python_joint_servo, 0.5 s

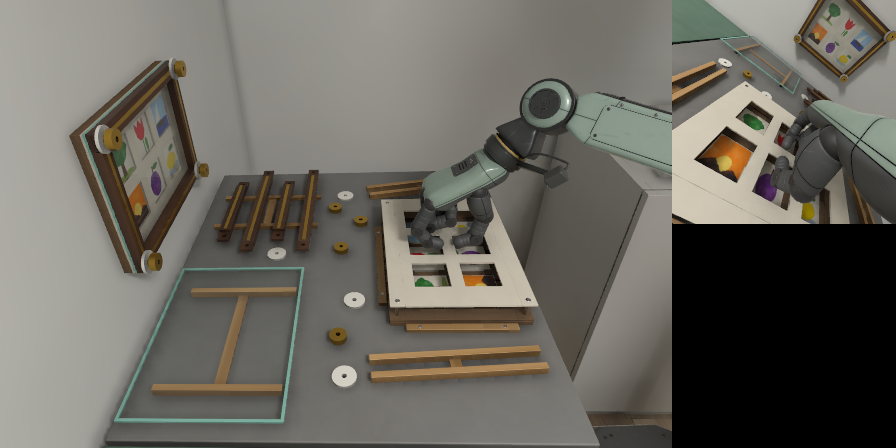R joints 44 -1 96 27 -67 -45, 476 -241 817, 2 2 -100, 100 -6 2, 6, tips 23 38 129, 25 71 131, 8 54 76, -13 52 68. Torso joints 747. Base. Camera 644 369 1306, 1 -81 -58, -100 1 -4
arm.servo_j([0.769, -0.023, 1.674, 0.472, -1.167, -0.784])
arm.gripper.move(0.006)
arm.move_thumb(0.023, 0.038, 0.129)
arm.move_index(0.025, 0.071, 0.131)
arm.move_middle(0.008, 0.054, 0.076)
arm.move_ring(-0.013, 0.052, 0.068)
torso.move(0.747)
base.move(0.000, 0.000, 0.000)

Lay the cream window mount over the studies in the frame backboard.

arm.servo_j([0.769, -0.022, 1.651, 0.477, -1.146, -0.795])
arm.gripper.move(0.000)
arm.move_thumb(0.024, 0.047, 0.125)
arm.move_index(0.026, 0.062, 0.126)
arm.move_middle(0.008, 0.053, 0.077)
arm.move_ring(-0.013, 0.051, 0.068)
